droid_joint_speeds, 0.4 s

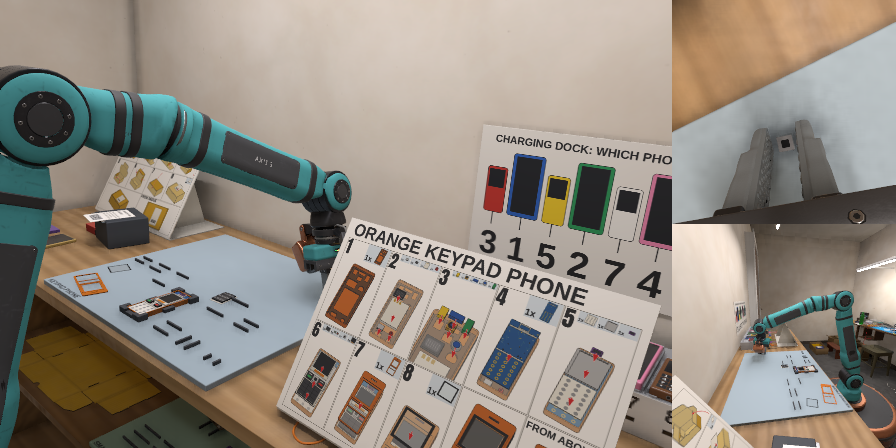R joints 10 11 101 -15 70 -78, 720 -168 28, -7 -23 -97, -96 28 0, 19. Base. Camera -113 -776 496, 77 57 -28, 61 -79 5

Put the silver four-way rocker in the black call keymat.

[0.00, 0.00, 0.00, 0.00, 0.00, 0.00, 0.87, 0.000, 0.000, 0.000]
